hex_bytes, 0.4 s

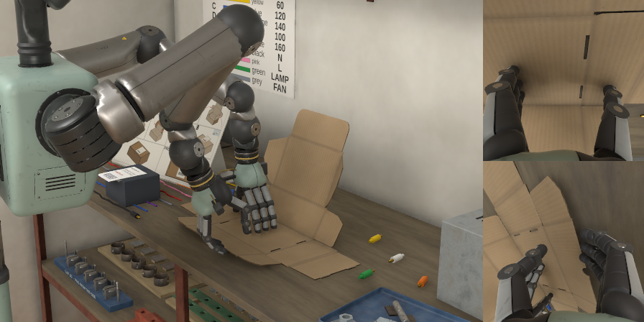R -27 693 1656, 41 90 12, -85 43 -29, 53, tips 0 -36 145, 23 35 147, 0 35 147, -23 34 147. L 16 723 1864, 5 100 2, -49 1 87, 126, tips 0 76 145, 23 -75 146, 0 -74 146, -23 -74 146. Base. Camera 1591, 0 30 96, 100 1 0

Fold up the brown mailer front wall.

7F779D7E471B8047F994580080080080080080080080080080080080080080080080080080012E8007F07F68008117FA800800800800800800800800800
